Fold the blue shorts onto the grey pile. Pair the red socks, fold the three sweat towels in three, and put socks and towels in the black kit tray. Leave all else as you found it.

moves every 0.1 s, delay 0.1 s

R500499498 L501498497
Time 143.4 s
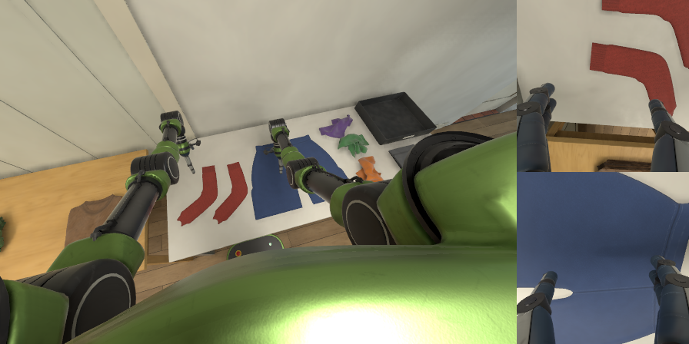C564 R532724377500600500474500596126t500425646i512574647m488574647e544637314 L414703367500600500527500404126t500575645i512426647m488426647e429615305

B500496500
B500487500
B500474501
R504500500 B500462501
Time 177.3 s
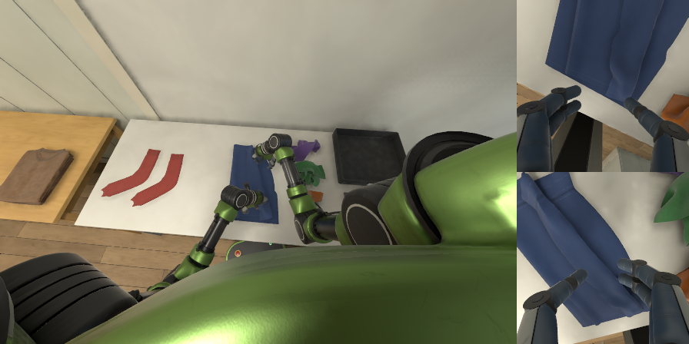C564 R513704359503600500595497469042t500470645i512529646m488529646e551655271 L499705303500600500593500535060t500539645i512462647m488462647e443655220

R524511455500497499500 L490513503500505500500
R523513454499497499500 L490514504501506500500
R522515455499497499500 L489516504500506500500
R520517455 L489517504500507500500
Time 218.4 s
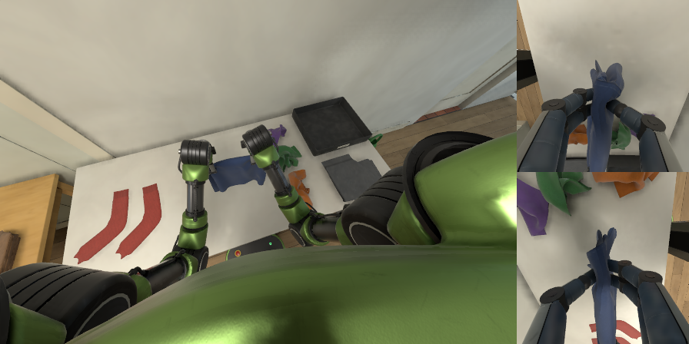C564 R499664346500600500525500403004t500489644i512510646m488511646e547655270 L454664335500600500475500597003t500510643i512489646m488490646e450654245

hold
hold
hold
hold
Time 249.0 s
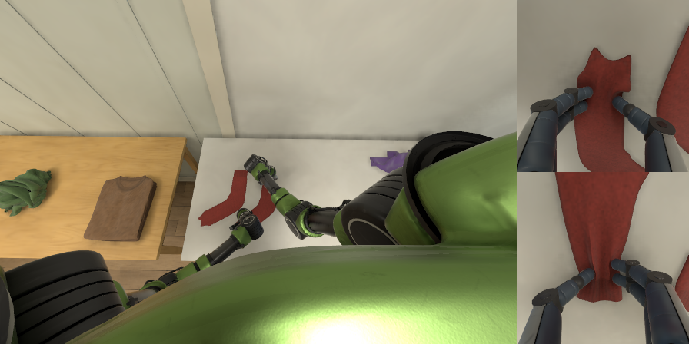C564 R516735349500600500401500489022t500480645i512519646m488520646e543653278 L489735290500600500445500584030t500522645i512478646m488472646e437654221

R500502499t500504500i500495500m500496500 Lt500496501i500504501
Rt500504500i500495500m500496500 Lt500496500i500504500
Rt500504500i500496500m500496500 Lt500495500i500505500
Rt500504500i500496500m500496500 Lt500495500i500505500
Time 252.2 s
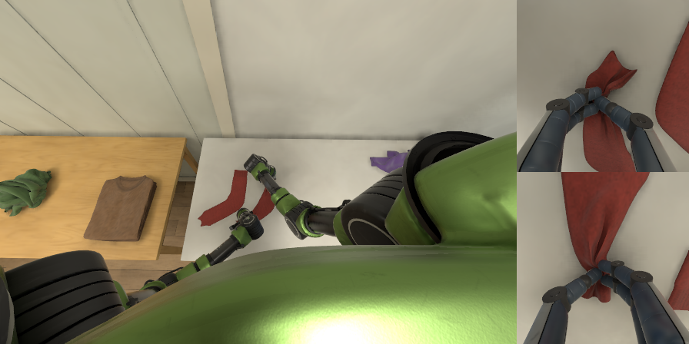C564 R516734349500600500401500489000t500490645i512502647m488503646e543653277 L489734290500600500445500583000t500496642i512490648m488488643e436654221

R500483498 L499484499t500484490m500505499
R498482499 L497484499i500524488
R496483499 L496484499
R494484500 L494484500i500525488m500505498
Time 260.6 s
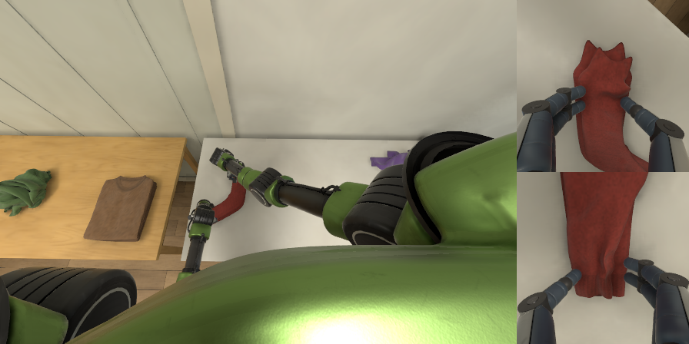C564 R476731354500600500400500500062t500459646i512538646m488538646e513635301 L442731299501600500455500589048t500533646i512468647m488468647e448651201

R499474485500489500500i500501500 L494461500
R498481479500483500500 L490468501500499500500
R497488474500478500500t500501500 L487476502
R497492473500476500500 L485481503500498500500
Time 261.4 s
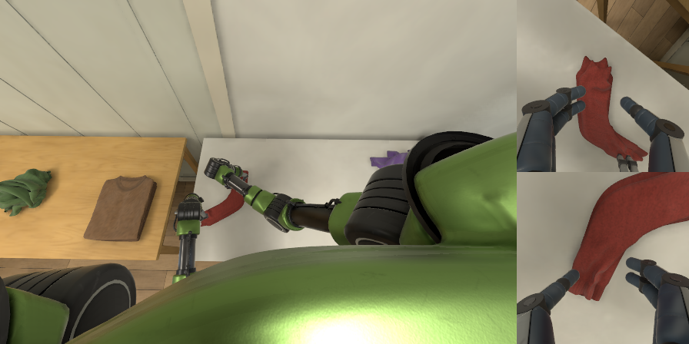C564 R474721339500600500409500458065t500458645i512540646m488540646e525648282 L433713301500600500453500588048t500533646i512468647m488468647e452650200

R497499472500477500500 L483482505500498500500
R496500472500476500500 L482479506500497500500
R496503472500476501500 L480475511500496500500
R497508472500477501500 L479472516500495501500
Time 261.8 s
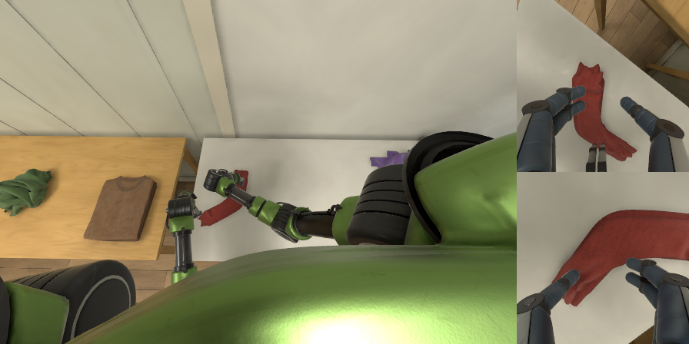C564 R472720330500600500425500434065t500458645i512540646m488540646e531651275 L427706303501600500450500587048t500533646i512468647m488468647e454651203

R498512474500479501500 L479472520500495501500
R498514477500481500500 L481474521500495501500
R498511482500485500500 L485479518500496500500
R499509486500489500500 L489485513500497500500
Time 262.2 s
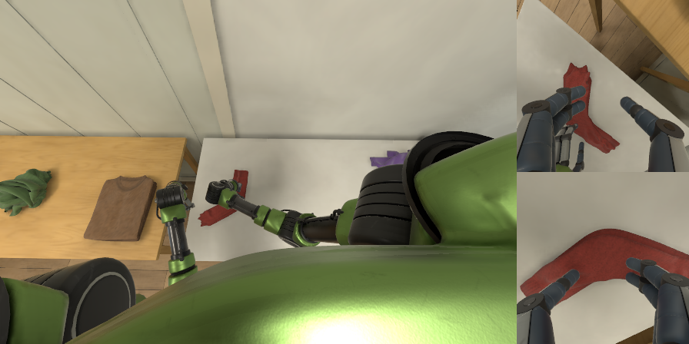C564 R471725321500600500444500417065t500458645i512540646m488540646e537653269 L419697310500600500445500584048t500533646i512468647m488468647e454653212

L494491507500498500500
hold
R500500498
hold
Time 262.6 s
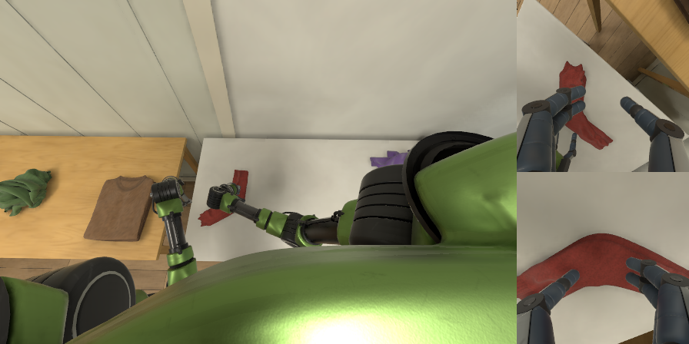C564 R471726318500600500451500413065t500458645i512540646m488540646e539654268 L417694312500600500443500582048t500533646i512468647m488468647e453654217

hold
R501503500
R501508500
R500513500
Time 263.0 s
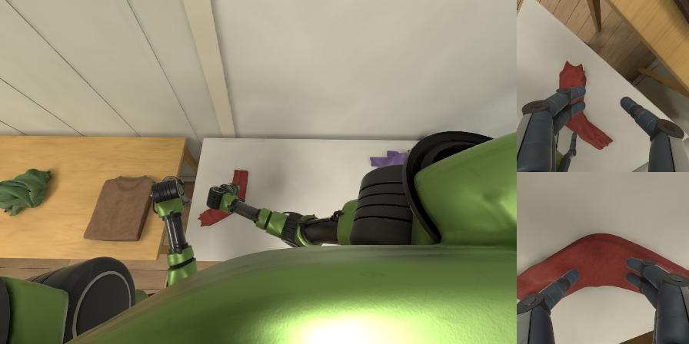C564 R471727318500600500450500413065t500458645i512540646m488540646e539654268 L417694313500600500443500582048t500533646i512468647m488468647e453654217

R499516501
R500514501
R500510500
R500505500501499501500
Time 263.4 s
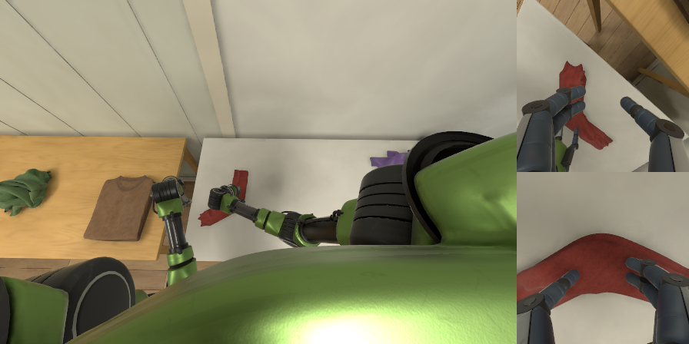C564 R470732319500600500450500413065t500458645i512540646m488540646e537653268 L417694313500600500443500582048t500533646i512468647m488468647e453654217

hold
hold
R501499499500500500500
hold
R501500499
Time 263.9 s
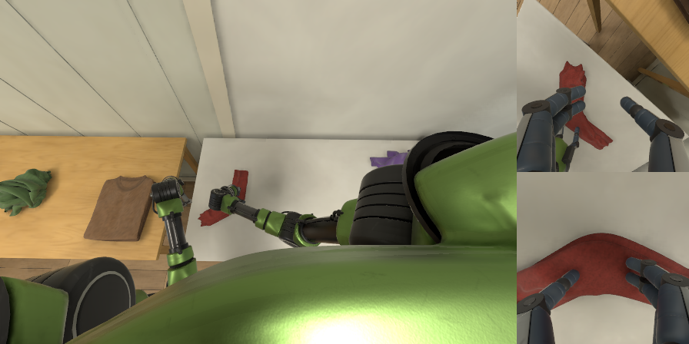C564 R470733319500600500451500413065t500458645i512540646m488540646e537653268 L417694313500600500443500582048t500533646i512468647m488468647e453654217

R501501500
R501502500
R500503500
R500503499
R501503499
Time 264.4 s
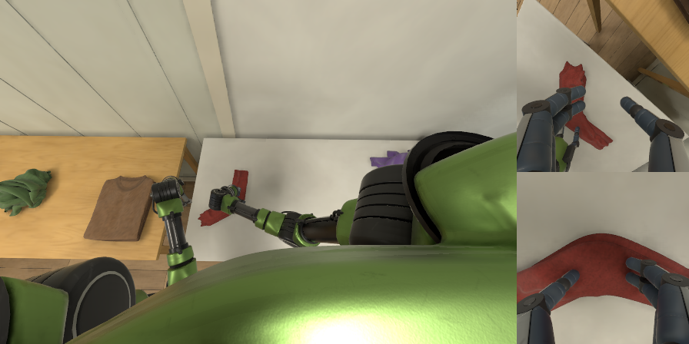C564 R470734319500600500451500413065t500458645i512540646m488540646e537653269 L417694313500600500443500582048t500533646i512468647m488468647e453654217

R501503499
R501504499
Rm500501501
Rt500500501
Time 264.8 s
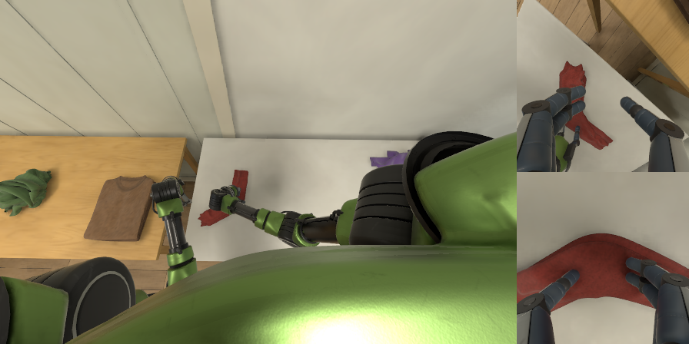C564 R470735319500600500451500413064t500458645i512540646m488539646e536653269 L417694313500600500443500582048t500533646i512468647m488468647e453654217

Ri500501501m500502501
Rt500501501 L500499500
hold
R501503499
Rt500504500i500496501m500496501
Rt500505499i500495500m500495500
R501502499
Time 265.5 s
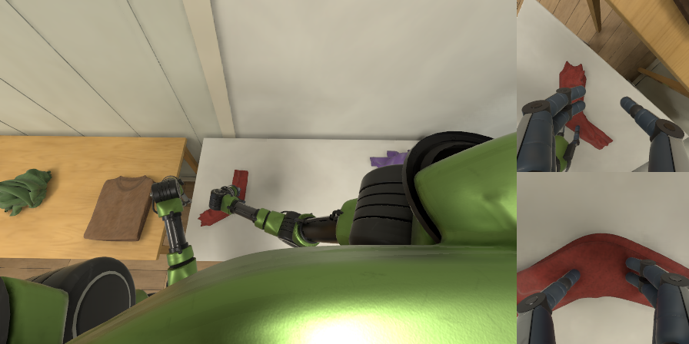C564 R470735319500600500451500413062t500460646i512539647m488539647e536653269 L417694313500600500443500582048t500533646i512468647m488468647e452654218

Rt500505500i500495500m500495500
Rt500505500i500495500m500495500
Rt500505500i500495500m500495500
Rt500505500i500495500m500495500
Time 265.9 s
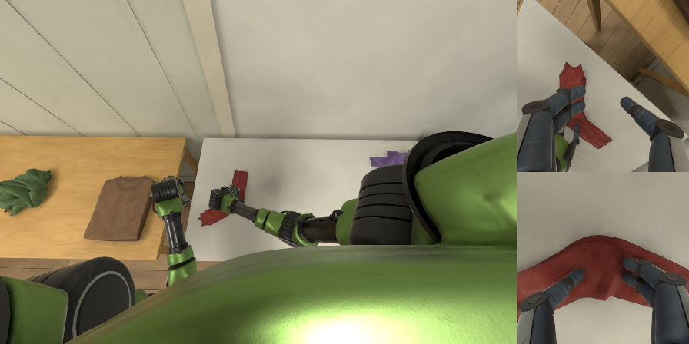C564 R470735319499600500451500413053t500465645i512535647m488534647e536653269 L417694313500600500443500582048t500533646i512468647m488468647e453654217

Rt500505500i500495500m500495500
Rt500505500i500495500m500495500
R502503499t500505500i500495500m500495500
Rt500505500i500495500m500495500
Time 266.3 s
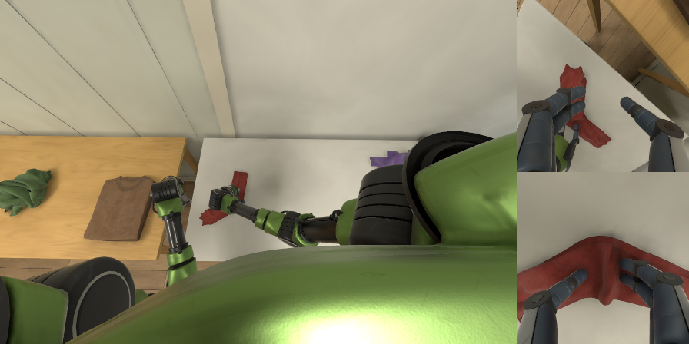C564 R470735319499600500451500413043t500470645i512530646m488530646e536653269 L417694313500600500443500582048t500533646i512468647m488468647e453654217

R502502499t500505500i500495500m500495500
Rt500505500i500495500m500495500
Rt500505500i500495500m500495500
R502503499t500504500i500496500m500496500
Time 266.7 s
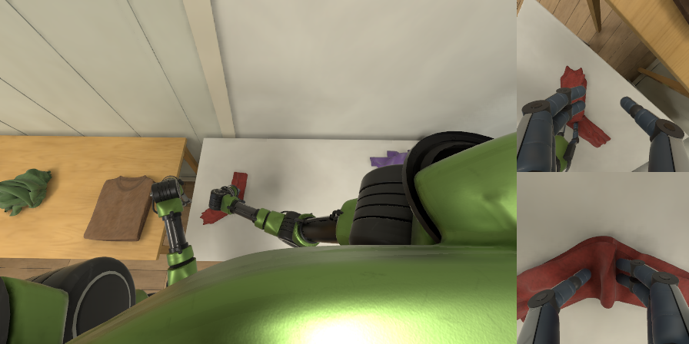C564 R470735319500600500451500413033t500475645i512526646m488525646e536653269 L417694313500600500443500582048t500533646i512468647m488468647e453654217

Rt500504500i500496500m500496500
Rt500504500i500496500m500496500
R502502499t500504500i500496500m500496500
Rt500504500i500496500m500496500
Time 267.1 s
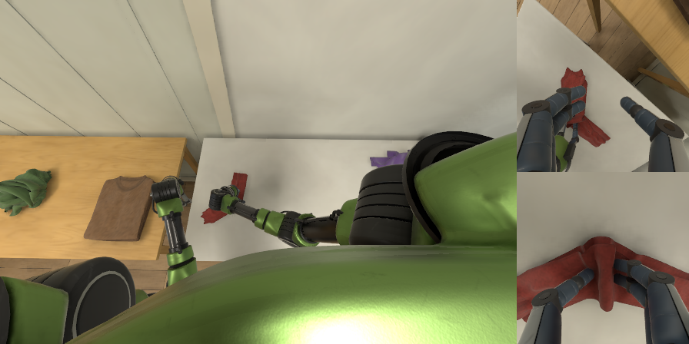C564 R470735319500600500451500413024t500480645i512521646m488520646e536653269 L417694313500600500443500582048t500533646i512468647m488468647e453654217

Rt500504501i500496501m500496501
Rt500504501m500496501
Rt500505500i500496500m500496500
R502503498t500506500i500495500m500495500
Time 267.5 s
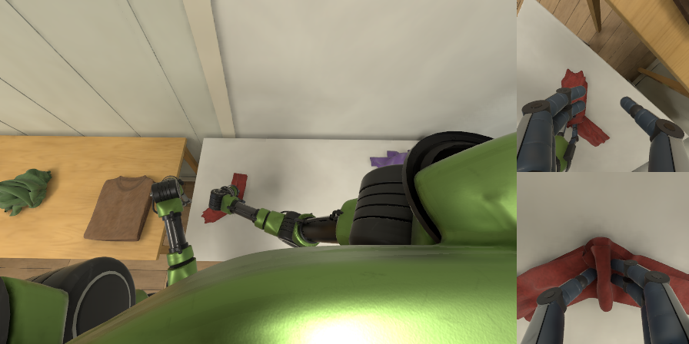C564 R470735319500600500451500413016t500484646i512518647m488516647e536653269 L417694313500600500443500582048t500533646i512468647m488468647e453654217

Rt500506500i500495500m500495500
Rt500505500i500495500m500495500
R502502499t500506500i500495500m500495500
Rt500501500i500495500m500494500
Ri500494499m500494499
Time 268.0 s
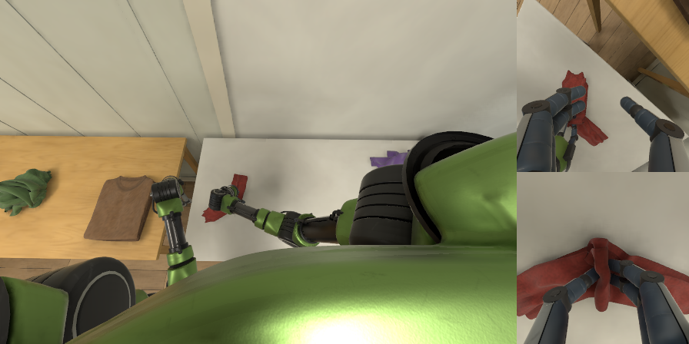C564 R470734319500600500451500413006t500489647i512513647m488512647e536653269 L417694313500600500443500582048t500533646i512468647m488468647e453654217

Rt500500499i500493499m500493499
Ri500493499m500497499
Rm500498499
Ri500496499
R502502499t500511496i500492497m500491497
Rt500519491i500486493m500485493
Rt500525486i500481490m500480490
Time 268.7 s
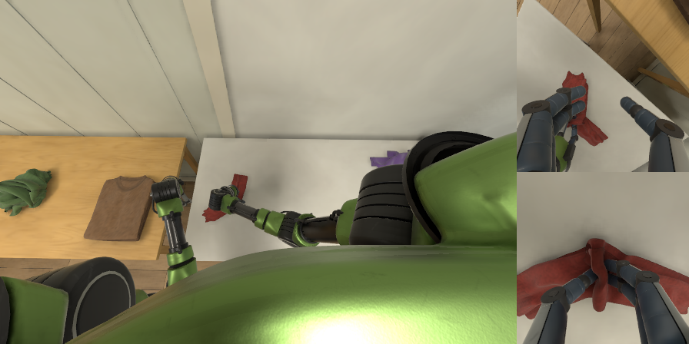C564 R470734319500600500451500413005t500487646i512509647m488510647e536653269 L417694313500600500443500582048t500533646i512468647m488468647e453654217

R502502499
R502502499m500481491
hold
R502503499
hold
hold
R502502499
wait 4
R502492498
R502480498
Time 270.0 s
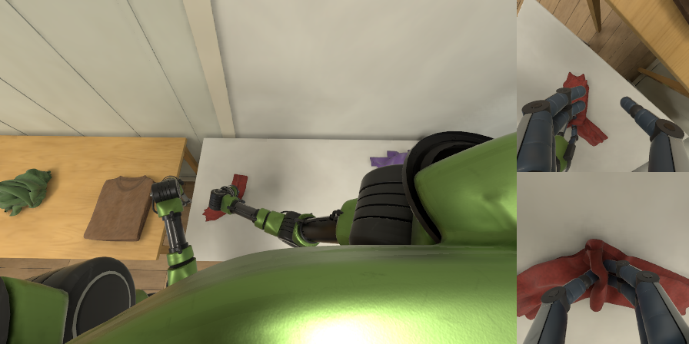C564 R470735319500600500451500413002t500489645i512508646m488508646e536653269 L417694313500600500443500582048t500533646i512468647m488468647e453654217

R502466498
R502457499
R503452499
R504451499
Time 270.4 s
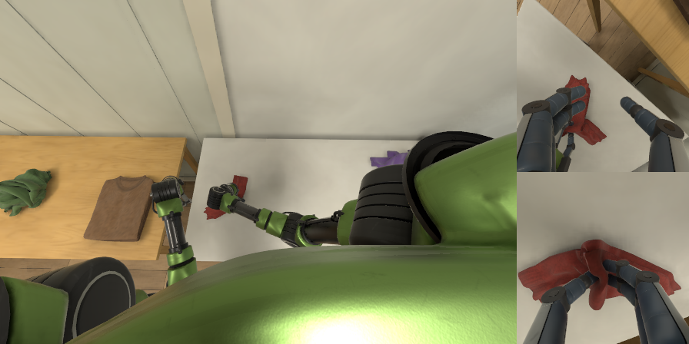C564 R470725319500600500451500413002t500489645i512508646m488508646e539654267 L417694313500600500443500582048t500533646i512468647m488468647e453654217

R508452502
R513454505501500499500
R520457508502500499500
R525459510503500499500
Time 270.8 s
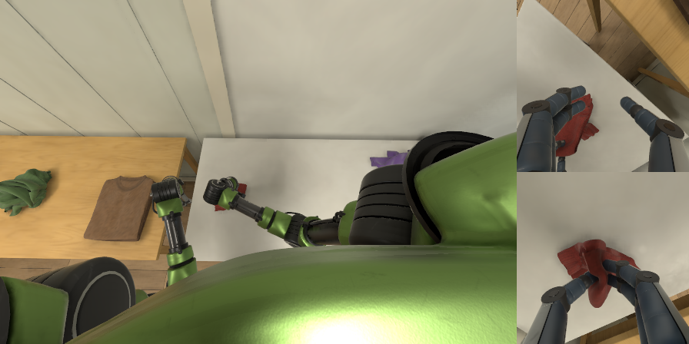C564 R473708320500600501451500413002t500489645i512508646m488508646e542654266 L417694313500600500443500582048t500533646i512468647m488468647e453654217

R529462512503500500500
R531465514503501500500
R533467515503500500500
R534468516503500499500
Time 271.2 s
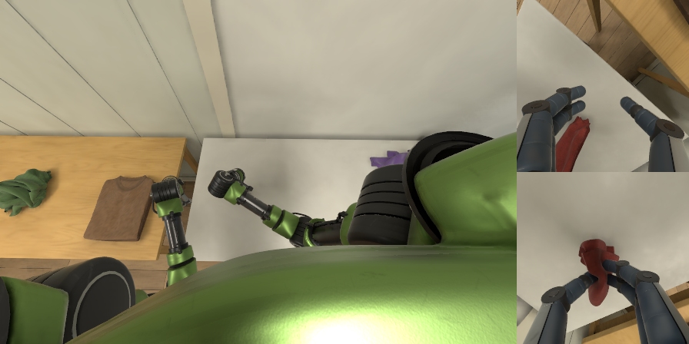C564 R482694324500600504451503413002t500489645i512508646m488508646e547655265 L417694313500600500443500582048t500533646i512468647m488468647e453654217

R534468516
R534469517502500499500
R535470517502499500500
R536472518502498500500
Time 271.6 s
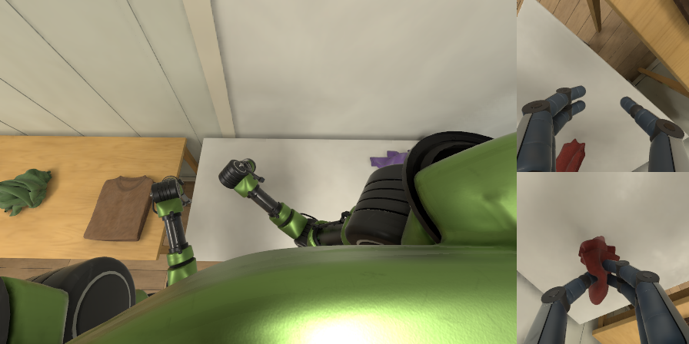C564 R494683330500600506451506413002t500489645i512508646m488508646e551655263 L417694313500600500443500582048t500533646i512468647m488468647e453654217

R537473518502497499500
R537474520502497499500
R537475521502496499500
R538477521502495499500
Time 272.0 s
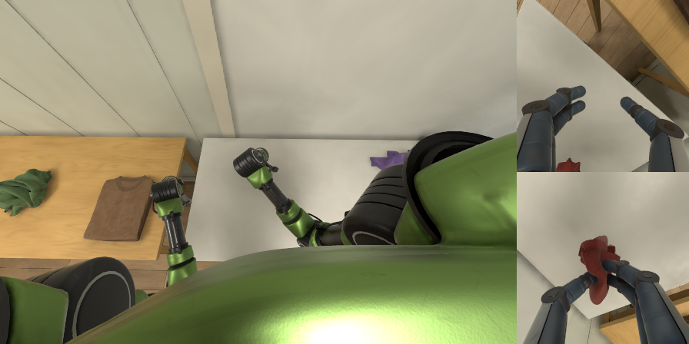C564 R506673337500600508454507412002t500489645i512508646m488508646e553656261 L417694313500600500443500582048t500533646i512468647m488468647e452654217

R538479521502494499500
R539481521501494499500
R536483520501495499500
R532486519501495499500
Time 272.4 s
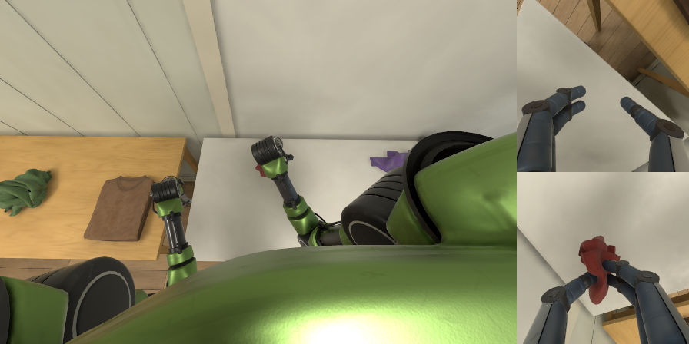C564 R519666345500600509460509409002t500489645i512508646m488508646e554655261 L417694313500600500443500582048t500533646i512468647m488468647e452654217

R525489515501496499500
R519492511501497499500
R511495505
R506498501
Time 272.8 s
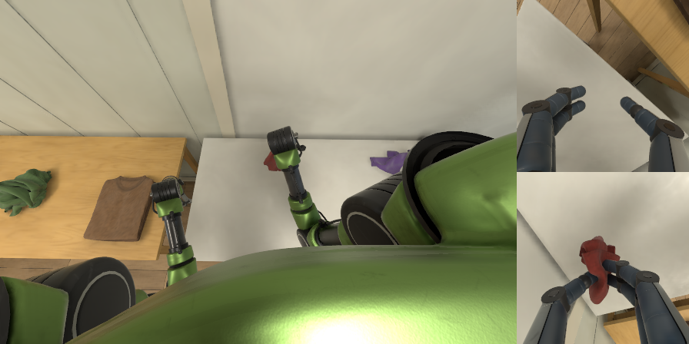C564 R529662351500600510464509407002t500489645i512508646m488508646e553655263 L417694313500600500443500582048t500533646i512468647m488468647e452654217

hold
hold
hold
hold
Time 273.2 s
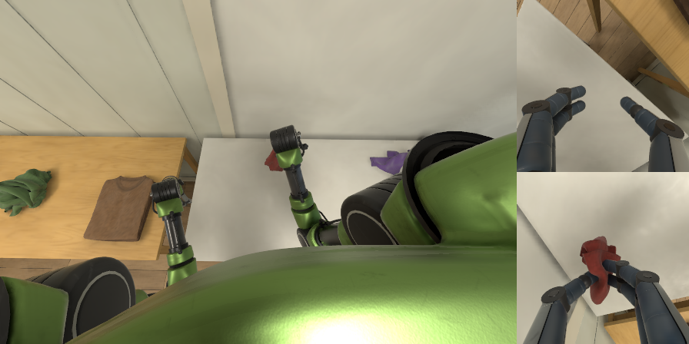C564 R530661352500599510465510407002t500489645i512508646m488508646e553655264 L417694313500600500443500582048t500533646i512468647m488468647e452654217

hold
R499500499
hold
hold
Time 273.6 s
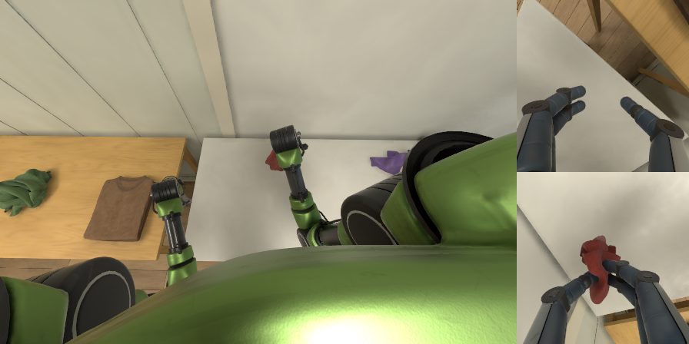C564 R530662352500599510465510407002t500489645i512508646m488508646e553655263 L417694313500600500443500582048t500533646i512468647m488468647e452654217

hold
hold
hold
hold
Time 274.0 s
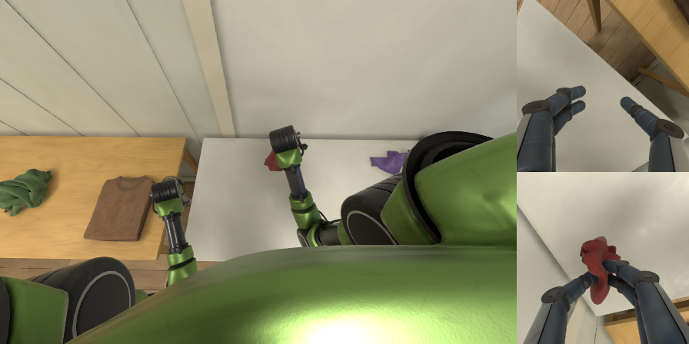C564 R530662352500599510465510407002t500489645i512508646m488508646e553655264 L417694313500600500443500582048t500533646i512468647m488468647e452654217

hold
hold
hold
hold
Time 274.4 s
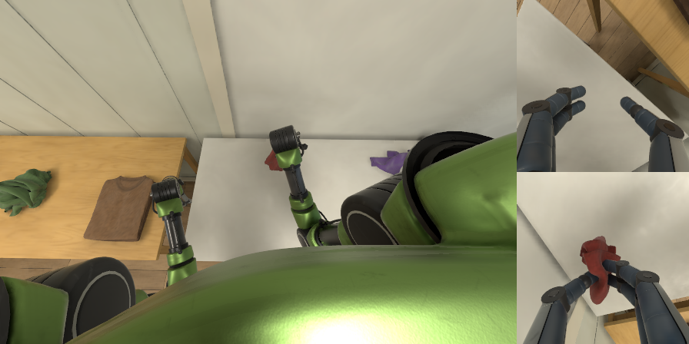C564 R530662352500599510465510407002t500489645i512508646m488508646e553655264 L417694313500600500443500582048t500533646i512468647m488468647e452654217

hold
hold
hold
hold
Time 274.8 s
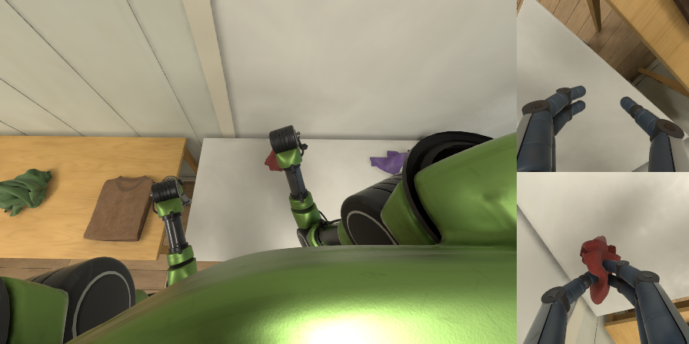C564 R530662352500599510465510407002t500489645i512508646m488508646e553655264 L417694313500600500443500582048t500533646i512468647m488468647e452654217

hold
hold
hold
hold
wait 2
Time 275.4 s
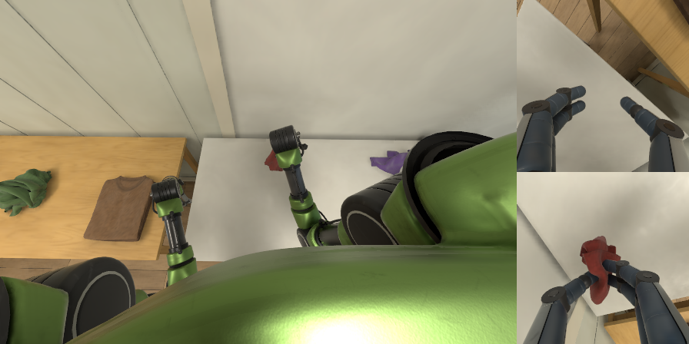C564 R530662352500599510465510407002t500489645i512508646m488508646e553655264 L417694313500600500443500582048t500533646i512468647m488468647e452654217

hold
B500499500
B500498500
B499496499
B499495499
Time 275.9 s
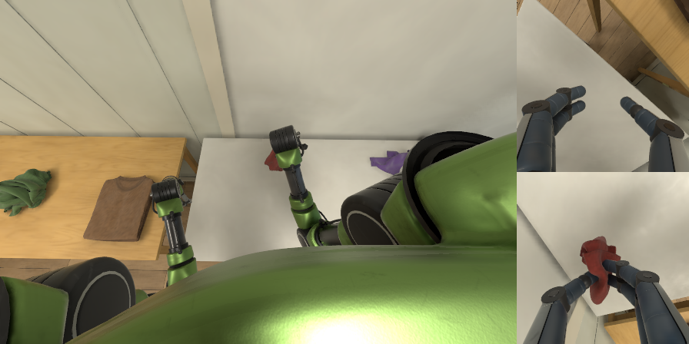C564 R530662352501599510465510407002t500489645i512508646m488508646e553655264 L417694313500600500443500582048t500533646i512468647m488468647e453654217

B499493499
B499492499
B499491499
B499491499
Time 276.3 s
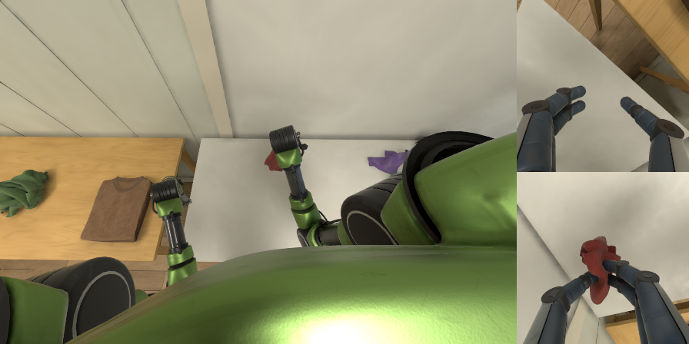C564 R530662352500599510465510407002t500489645i512508646m488508646e553655264 L417694313500600500443500582048t500533646i512468647m488468647e452654217

B499490498
B499490498
B499490499
B499490499
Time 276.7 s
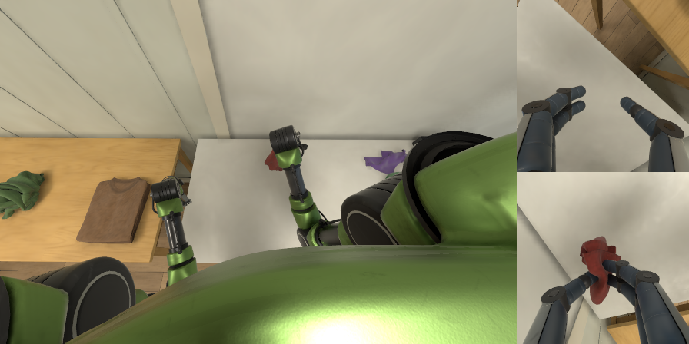C564 R530662352500599510465510407002t500489645i512508646m488508646e552655263 L417694313500600500443500582048t500533646i512468647m488468647e452654217

B499490498
B499491498
B499492499
B499492499
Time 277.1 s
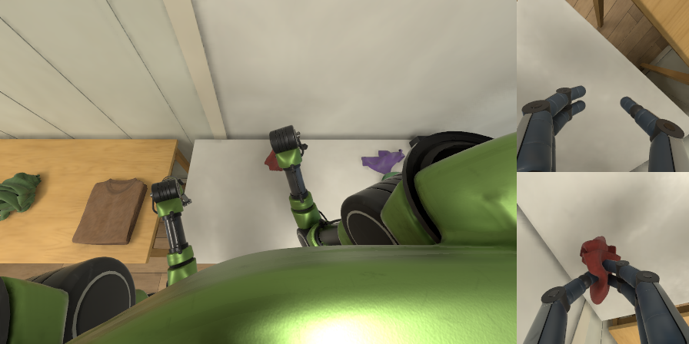C564 R530662352500599510465510407002t500489645i512508646m488508646e552655263 L417694313500600500443500582048t500533646i512468647m488468647e452654217

B499493499
B499495499
B500496499
hold
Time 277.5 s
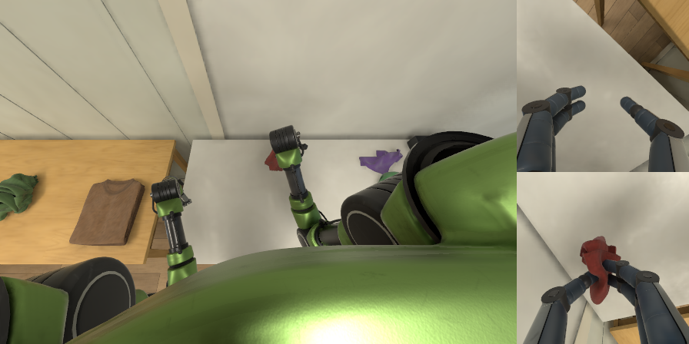C564 R530662352500599510465510407002t500489645i512508646m488508646e552655263 L417694313500600500443500582048t500533646i512468647m488468647e452654217

B500499500
B499498500
B499494499
B499489499
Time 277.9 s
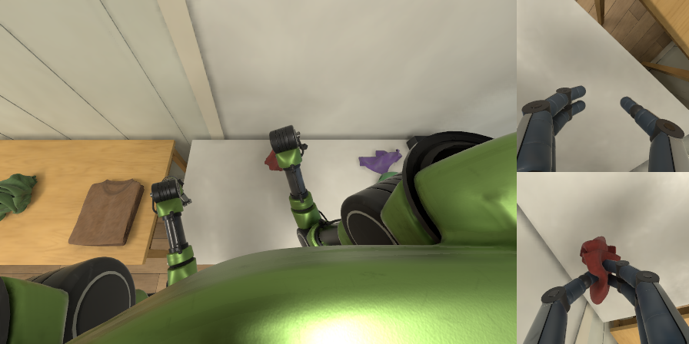C564 R530662352501599510465510407002t500489645i512508646m488508646e553655263 L417694313500600500443500582048t500533646i512468647m488468647e453654217

B498485498
B498480497
B497476496
B497472496
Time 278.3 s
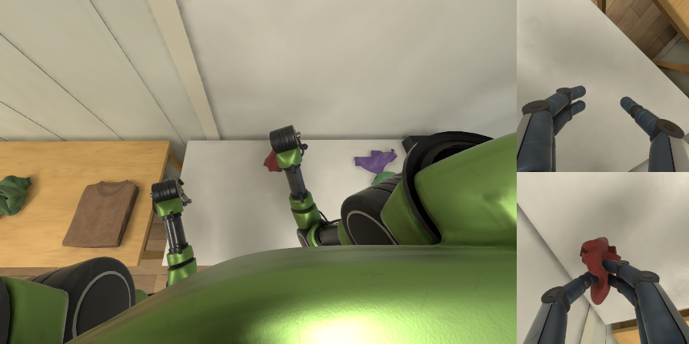C564 R530662352501599510465510407002t500489645i512508646m488508646e552655264 L417694313500600500443500582048t500533646i512468647m488468647e452654217

B496468495
B496463495
B495459494
B495456493
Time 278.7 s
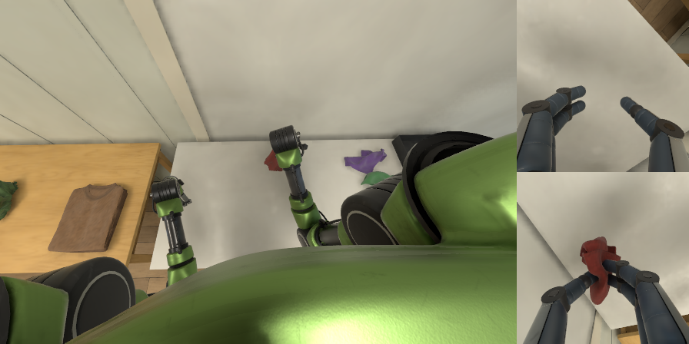C564 R530662352501599510465510407002t500489645i512508646m488508646e552655263 L417694313500600500443500582048t500533646i512468647m488468647e451654217

B494452493
B494449493
B493446492
B493443491
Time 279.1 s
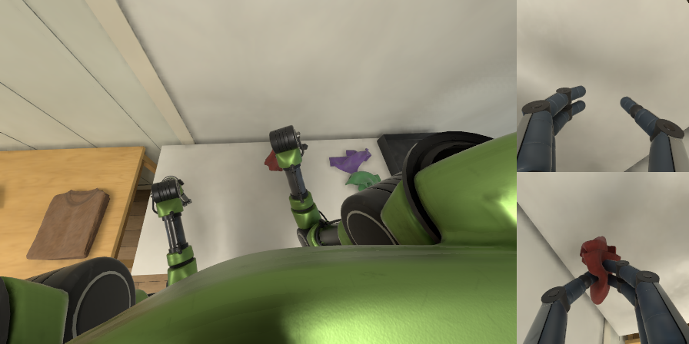C564 R530662352501599510465510407002t500489645i512508646m488508646e550655263 L417694313500600500443500582048t500533646i512468647m488468647e450654216

B493440491
B492438491
B492435490
B492433490
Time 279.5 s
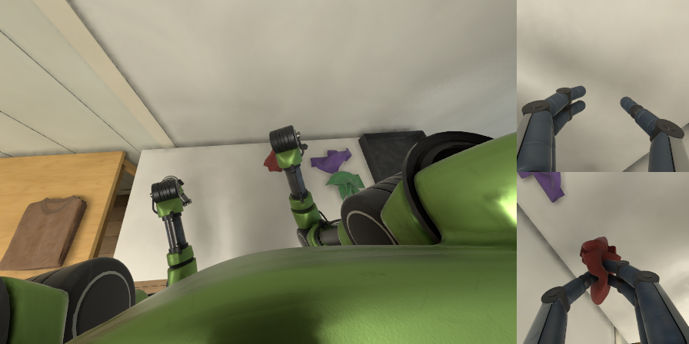C564 R530662351501599510465510407002t500489645i512508646m488508646e550655263 L417694312500600500443500582048t500533646i512468647m488468647e449654216

B492432490
B491431489
B491429489
B491428489
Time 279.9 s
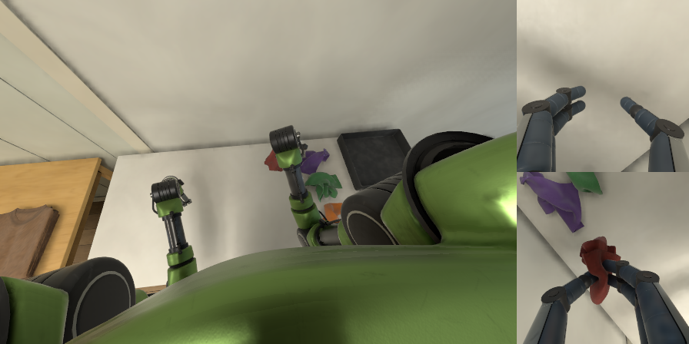C564 R530662351501599510465510407002t500489645i512507646m488508646e549655263 L417694312500600500443500582048t500533646i512468647m488468647e449654216

B491428490
B491428489
B491428489
B491428489
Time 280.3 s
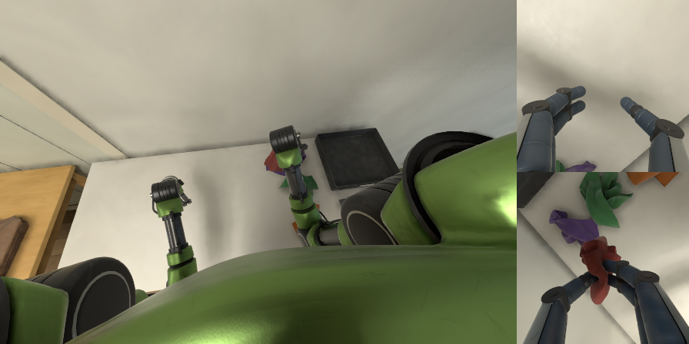C564 R530662351500599510465510407002t500489645i512507646m488508646e549655263 L417694313500600500443500582048t500533646i512468647m488468647e448654216

B491429490
B491430490
B491431490
B492432489
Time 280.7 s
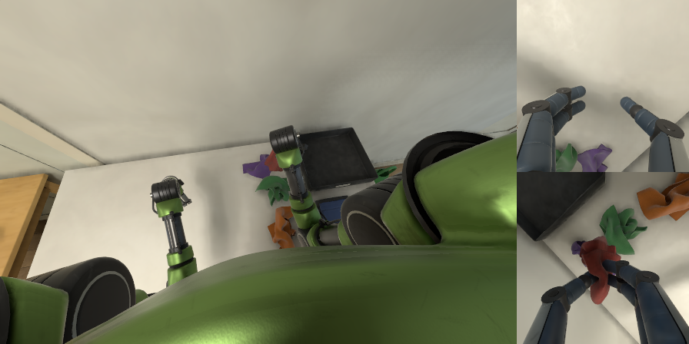C564 R530662351500599510465510407002t500489645i512507646m488508646e549655263 L417694312500600500443500582048t500533646i512468647m488468647e448654216

Rt500523488 B492434490
B492437491
B492439491
B493441491
